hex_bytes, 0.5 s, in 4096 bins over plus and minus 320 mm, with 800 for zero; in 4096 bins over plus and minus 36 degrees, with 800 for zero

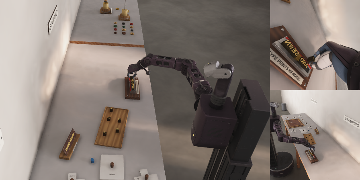R 77 1111 1704, -5 94 34, -99 -2 -10, 6, tips 13 27 104, 13 53 105, 6 37 55, -9 35 49, -18 34 45. Base. Camera 1983, 5 58 81, 100 -9 0

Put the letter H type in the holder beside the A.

7897B68B0820812856FFF800800800800800800800800800800800800800800800800800800
